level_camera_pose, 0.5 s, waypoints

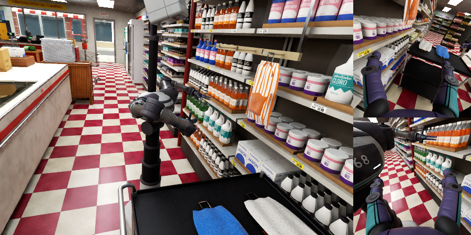R 103 423 1062, 5 7 100, 100 3 -5, 83, tips 0 -50 96, 8 49 97, -8 49 97. L 246 407 1457, 55 7 -83, -82 -17 -55, 83, tips 0 50 96, 8 -49 97, -8 -49 97. Camera 1560, 3 37 93, 100 -8 0
R526606516505507600600503495083t500500500i500500500m500500500 L562602614555507417418483445083t500500500i500500500m500500500

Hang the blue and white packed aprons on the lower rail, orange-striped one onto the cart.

R537612497556501583581521445083 L561602614
